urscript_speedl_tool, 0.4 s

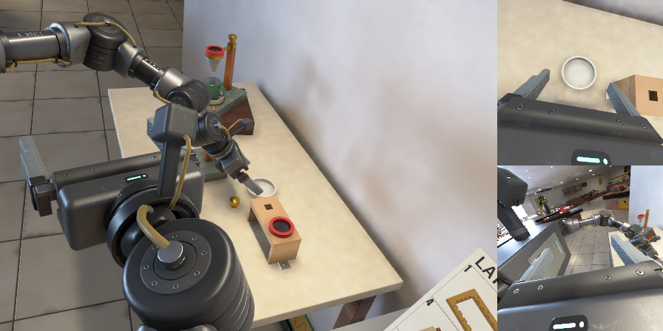R -117 253 345, -53 7 84, 84 5 53, 110. L 101 707 880, 64 74 19, 28 0 -96, 108. Base. Camera 1567, 8 61 79, 99 -13 0

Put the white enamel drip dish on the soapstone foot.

speedl(in_tool([0.000, 0.000, 0.000, 0.00, 0.00, 0.00]), a=5) # right
rq_move(0) # right
speedl(in_tool([0.004, -0.003, 0.055, -0.01, 0.00, 0.02]), a=5) # left
rq_move(4) # left
set_base([0.000, 0.000, 0.000])
